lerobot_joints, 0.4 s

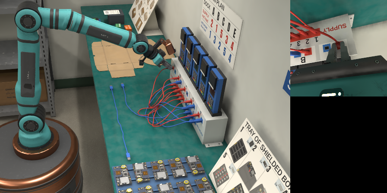R joints 3 2 110 7 20 -9, 821 -26 113, 74 1 -67, -1 100 0, 12. Base. Camera 305 -1656 1098, 19 80 -57, 98 -21 3
{"j1.pos": 2.7, "j2.pos": 2.3, "j3.pos": 110.1, "j4.pos": 7.0, "j5.pos": 19.8, "j6.pos": -8.6, "grip.pos": 10, "forward.pos": 0.0, "left.pos": 0.0, "turn_left.pos": 0.0}

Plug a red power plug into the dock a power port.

{"j1.pos": 2.6, "j2.pos": 2.0, "j3.pos": 110.3, "j4.pos": 6.9, "j5.pos": 19.5, "j6.pos": -8.4, "grip.pos": 24, "forward.pos": 0.0, "left.pos": 0.0, "turn_left.pos": 0.0}
